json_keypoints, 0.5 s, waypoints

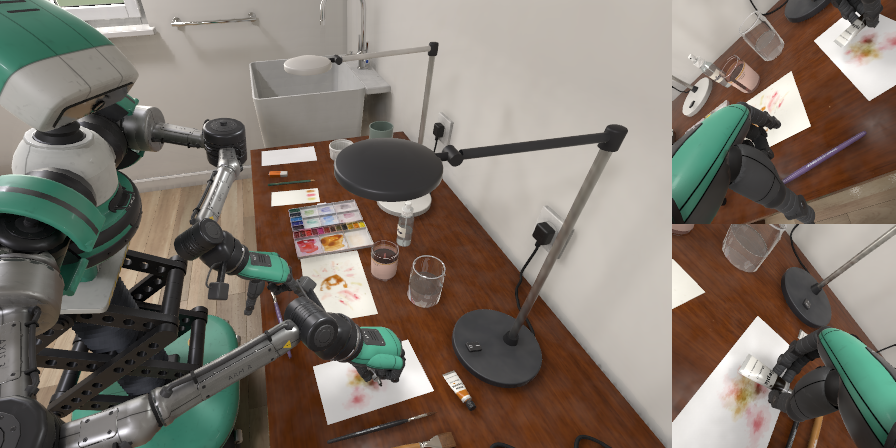R 577 -387 47, 2 -9 -100, 99 14 0, 14, tips 15 31 125, 23 62 125, 6 60 125, -10 42 59, -22 40 54. L 421 -207 62, -1 1 -100, -99 -10 0, 71, tips 15 12 123, 16 -105 124, 6 -43 77, -10 -40 66, -21 -39 59. Camera 456 -689 654, 15 76 -64, 98 -21 -3
{"right": {"points": [575.3, -376.0, 166.2, 560.4, -389.5, 46.7, 594.4, -384.8, 46.8], "thumb": [15.0, 31.5, 125.0], "index": [23.3, 61.7, 125.1], "middle": [6.3, 60.0, 125.4], "ring": [-9.6, 41.5, 59.0], "little": [-21.5, 40.4, 53.7]}, "left": {"points": [421.4, -208.4, 182.5, 375.6, -212.1, 62.7, 466.0, -202.9, 62.3], "thumb": [15.1, 12.0, 123.1], "index": [15.6, -105.1, 124.0], "middle": [6.0, -42.7, 77.0], "ring": [-9.6, -40.0, 66.1], "little": [-21.4, -38.9, 59.5]}}

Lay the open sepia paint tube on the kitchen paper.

{"right": {"points": [580.3, -377.2, 146.9, 568.6, -390.1, 27.8, 588.4, -387.3, 27.2], "thumb": [15.5, 39.3, 123.0], "index": [23.4, 59.5, 125.6], "middle": [5.7, 56.9, 124.8], "ring": [-9.8, 40.0, 60.4], "little": [-21.2, 39.9, 54.1]}, "left": {"points": [421.1, -207.6, 182.4, 375.4, -212.1, 62.6, 465.8, -202.3, 62.2], "thumb": [15.1, 11.8, 123.1], "index": [15.1, -105.8, 124.0], "middle": [6.5, -43.2, 74.6], "ring": [-9.6, -40.2, 65.5], "little": [-21.2, -39.0, 59.5]}}
